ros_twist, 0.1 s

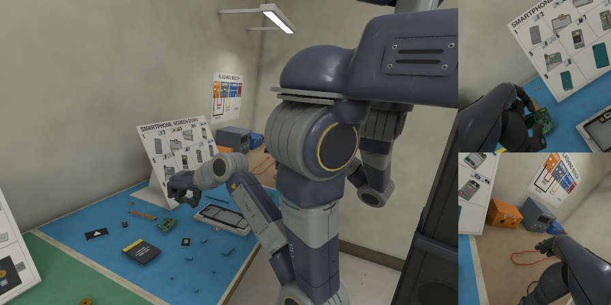R 482 -360 120, 32 -12 -94, 82 -46 33, 96, tips 15 -12 123, 21 106 124, 4 106 125, -13 107 122, -28 104 102. L 458 141 86, 32 -7 -95, -93 -21 -30, 12, tips 18 -28 107, 18 -65 109, 7 -44 65, -10 -42 58, -22 -41 53. Base. Camera -62 542 434, 64 -72 -28, -73 -68 8

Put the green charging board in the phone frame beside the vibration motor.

right_twist: {linear: {x: 0.000, y: 0.000, z: 0.000}, angular: {x: 0.00, y: 0.00, z: 0.00}}
right_gripper: {position: 0.096}
right_thumb: {thumb_x: 0.000, thumb_y: 0.000, thumb_z: 0.000}
right_index: {index_x: 0.000, index_y: 0.000, index_z: 0.000}
right_middle: {middle_x: 0.000, middle_y: 0.000, middle_z: 0.000}
right_ring: {ring_x: 0.000, ring_y: 0.000, ring_z: 0.000}
right_little: {little_x: 0.000, little_y: 0.000, little_z: 0.000}
left_twist: {linear: {x: -0.180, y: -0.192, z: -0.030}, angular: {x: -0.43, y: 0.39, z: 0.08}}
left_gripper: {position: 0.009}
left_thumb: {thumb_x: 0.000, thumb_y: 0.000, thumb_z: 0.000}
left_index: {index_x: 0.000, index_y: 0.000, index_z: 0.000}
left_middle: {middle_x: 0.000, middle_y: 0.000, middle_z: 0.009}
left_ring: {ring_x: 0.000, ring_y: 0.000, ring_z: 0.000}
left_little: {little_x: -0.001, little_y: 0.004, little_z: 0.011}
cmd_vel: {linear: {x: 0.000, y: 0.000}, angular: {z: 0.00}}
